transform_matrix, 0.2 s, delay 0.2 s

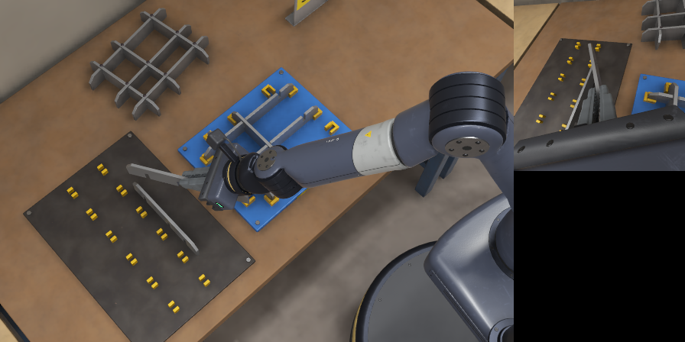R 493 481 963, 59 49 -64, 64 -77 0, 6. Base. Camera -48 672 2209, 35 -22 -91, -54 -84 -1
matrix: 0.492 0.639 0.591 0.493 0.407 -0.769 0.493 0.481 0.770 -0.002 -0.639 0.963; gripper: 0.006
base: 0.000 0.000 0.000

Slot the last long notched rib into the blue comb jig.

matrix: 0.232 0.930 0.285 0.475 0.593 -0.367 0.716 0.382 0.771 0.003 -0.637 0.963; gripper: 0.000
